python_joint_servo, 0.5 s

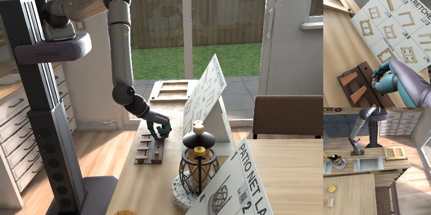R joints 31 82 -29 78 -79 -56 41, 472 -327 35, 0 0 -100, 94 35 0, 7, tips 15 36 125, 24 58 126, 6 59 125, -10 40 66, -22 39 59. Torso joints 918. Base. Camera 518 -1178 552, -3 91 -42, 100 0 -7
arm.servo_j([0.544, 1.433, -0.501, 1.360, -1.387, -0.980, 0.710])
arm.gripper.move(0.007)
arm.move_thumb(0.015, 0.036, 0.125)
arm.move_index(0.024, 0.058, 0.126)
arm.move_middle(0.006, 0.059, 0.125)
arm.move_ring(-0.010, 0.040, 0.066)
arm.move_little(-0.022, 0.039, 0.059)
torso.move(0.918)
base.move(0.000, 0.000, 0.000)

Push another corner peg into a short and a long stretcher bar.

arm.gripper.move(0.000)
arm.move_thumb(0.016, 0.047, 0.121)
arm.move_index(0.022, 0.052, 0.123)
arm.move_middle(0.006, 0.055, 0.123)
arm.move_ring(-0.010, 0.040, 0.059)
arm.move_little(-0.020, 0.040, 0.055)
